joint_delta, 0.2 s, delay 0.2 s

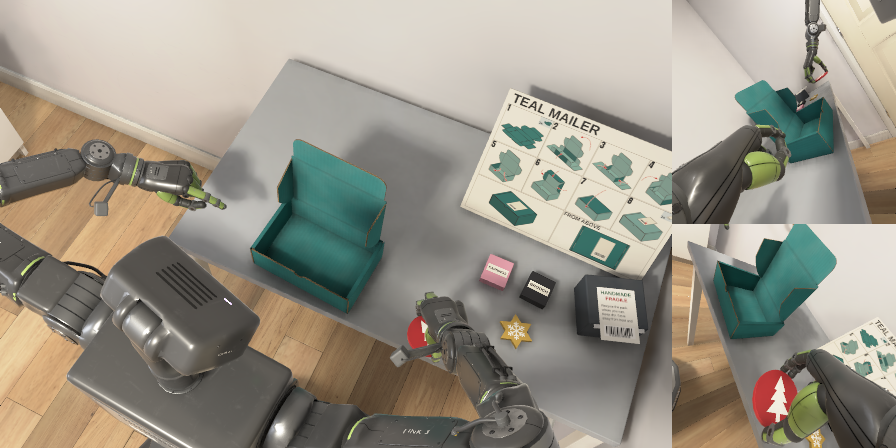R joints -10 137 -17 137 118 -2 -11, 345 -280 934, 2 -3 -100, 80 60 -1, 77, tips 14 0 125, 24 92 125, 6 92 125, -10 43 56, -22 42 51. L joints 1 94 -23 115 162 -38 -93, 374 266 917, 18 -44 -88, -36 80 -47, 0, tips 33 -78 95, 29 -110 122, 5 -40 64, -10 -38 59, -22 -37 55. Torso joints 374. Base. Camera -119 -309 2136, 43 22 -88, 47 -88 1

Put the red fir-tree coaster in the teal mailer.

R592291517510173286733485t501511501i499494501m500495500r500499500l500500500 L500500500499500500500500t500500501i499500500m500500500r500500500l500500500 B500500500
